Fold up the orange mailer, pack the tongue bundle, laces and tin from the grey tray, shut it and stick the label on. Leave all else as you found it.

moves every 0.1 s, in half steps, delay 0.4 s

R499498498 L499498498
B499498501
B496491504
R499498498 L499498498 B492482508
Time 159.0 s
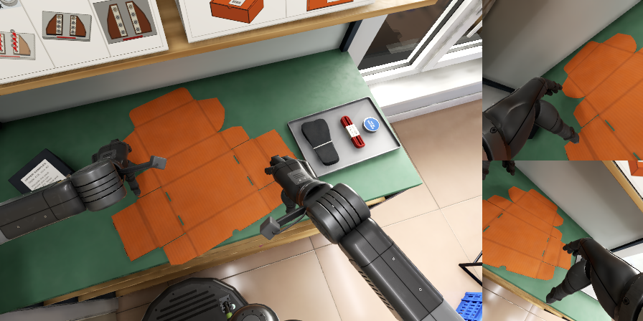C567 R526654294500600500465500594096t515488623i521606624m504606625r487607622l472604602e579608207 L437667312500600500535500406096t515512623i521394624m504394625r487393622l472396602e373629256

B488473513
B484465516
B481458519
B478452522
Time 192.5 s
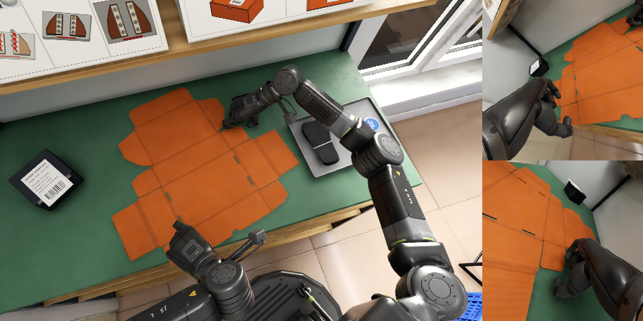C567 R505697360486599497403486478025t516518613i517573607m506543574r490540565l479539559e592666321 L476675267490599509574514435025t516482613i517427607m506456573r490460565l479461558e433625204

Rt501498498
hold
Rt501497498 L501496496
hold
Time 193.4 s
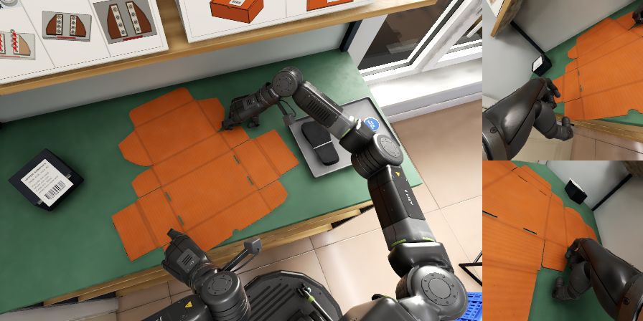C567 R505699360487599497403486478029t516517607i516578608m506543574r490540566l478539560e592667321 L475675265489599509575514435029t516484607i516422608m506456574r490460566l479461559e432625202

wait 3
R502504499
R499504496
R490504489
R483504483
R480504480
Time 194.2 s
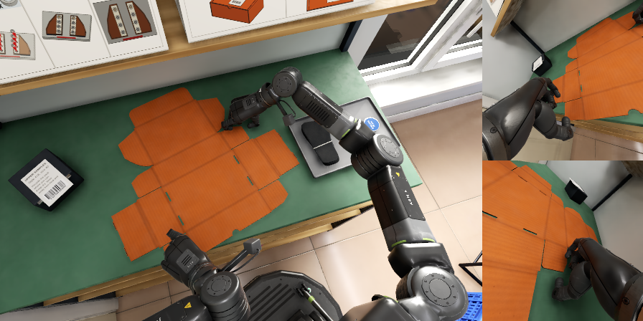C567 R505698359487599497403486478029t516516607i516578608m506543574r490540566l478539560e592667321 L474675265490599509575514435029t516484607i516422608m506456574r490460566l479461559e432626202

R480504480
R480504480
R480504480t501499498
R480504480
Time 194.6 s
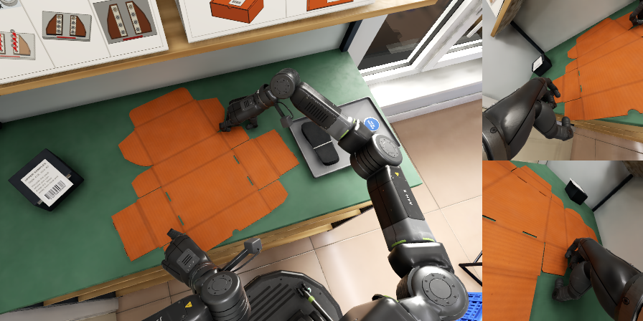C567 R503698358487599497403487478030t515515607i516578608m506543574r490540566l478539560e591667321 L474675265489599509575514435029t516484607i516422608m506456574r490460566l479461559e432626202

R483504483
R490504489t501499498
R499500496
R506492500
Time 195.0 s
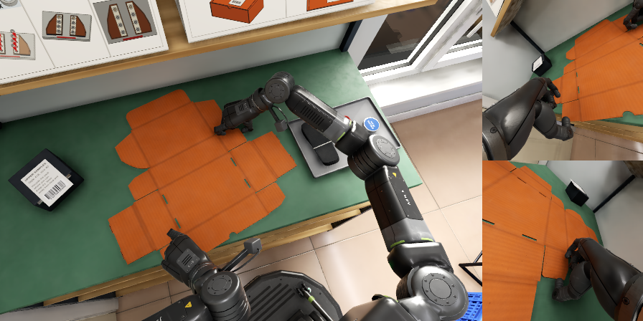C567 R499698354487599497403487478030t515515607i516578608m506543574r490540566l478539560e590667321 L474675265489599509575514435029t516484607i516422608m506456574r490460566l479461559e432626202

R509474501
R506450500t500499499e505474507
R502448499t500499500
R501470497
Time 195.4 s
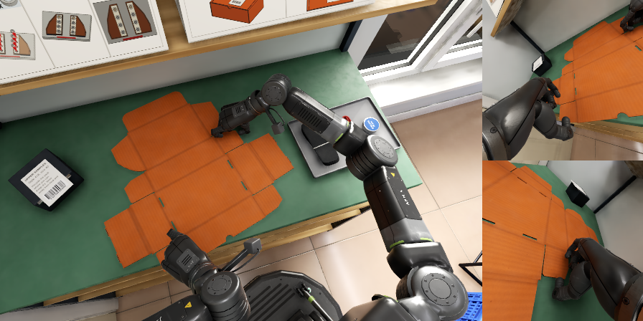C567 R497699353487599497403487478029t516516607i516578608m506543574r490540566l478539560e589668320 L474675265490599509575514435029t516484607i516422608m506456574r490460566l479461559e432626202

hold
hold
hold
hold
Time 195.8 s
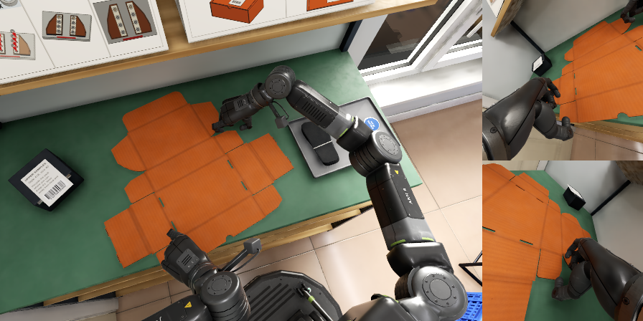C567 R498691354487599497403486478029t516516607i516578608m506543574r490540566l478539560e590664322 L474675265489599509575514435029t516484607i516422608m506456574r490460566l479461559e432626202

R485498465501506497500 L504508499500504500500
R472496434502512493500 L507518502500506500500
R467496414503514490500 L507524502502508499500
R468498416501514491500 L507524502502510499500
R466500417501514491500 L507524502500510500500
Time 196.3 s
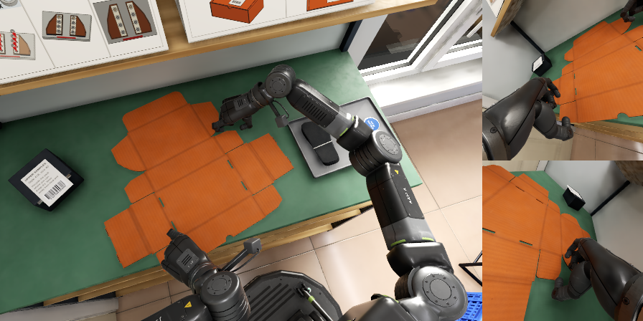C567 R498690353487599497403486478030t516516607i516578608m506543574r490540566l478539560e590663322 L474675265490599509575514435029t516484607i516422608m506456574r490460566l479461559e432626202

R466504417500514489500 L507526502500508500500
R467512420501514491500e474492499 L508524504500508500500
R469524426501512491500 L507526502500508500500
R481530454500508494500 L504528501
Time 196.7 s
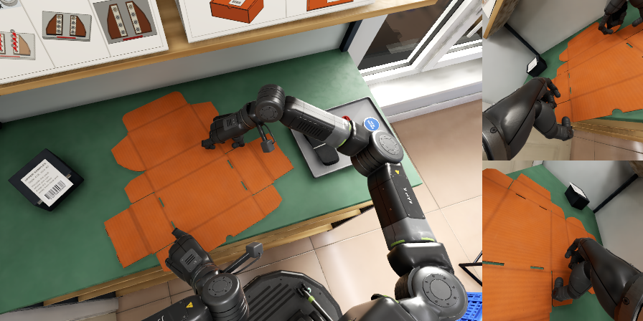C567 R491691337493600499401493488030t516516607i516578608m506543574r490540566l478539560e591664322 L476680266490599510571514430029t516484607i516422608m506456574r490460566l479461559e431629202

R493534481499504498500 L502534499e498516505
R502532499 L502530499
R504526501 L502522499
L502512499
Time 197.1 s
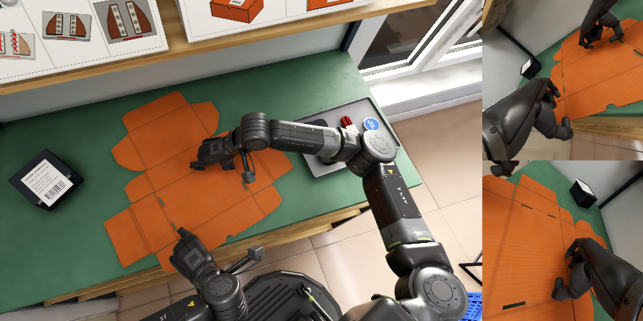C567 R485694322500600501400500497030t516516607i516578608m506543574r490540566l478539560e586663321 L477686266491599510567513427029t516484607i516422608m506456574r490460566l479461559e430632203

R502514499t499500500
hold
hold
hold
